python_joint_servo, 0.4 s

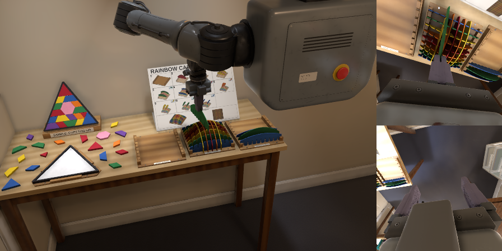R joints -26 135 18 101 -65 36 127, 465 -437 411, 0 0 -100, 0 -100 0, 94. L joints 101 41 -122 118 -64 -4 -7, 397 208 173, 0 0 -100, 15 -99 0, 2. Torso joints 655. Base. Camera -777 506 840, 83 -18 -53, -23 -97 -4
right.servo_j([-0.452, 2.361, 0.307, 1.761, -1.134, 0.626, 2.211])
right.gripper.move(0.094)
left.servo_j([1.756, 0.712, -2.133, 2.059, -1.114, -0.071, -0.129])
left.gripper.move(0.002)
torso.move(0.655)
base.move(0.000, 0.000, 0.000)

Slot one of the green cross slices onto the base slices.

right.servo_j([-0.453, 2.362, 0.308, 1.760, -1.135, 0.626, 2.212])
left.servo_j([1.721, 0.762, -2.183, 2.013, -1.065, -0.106, -0.388])
left.gripper.move(0.000)
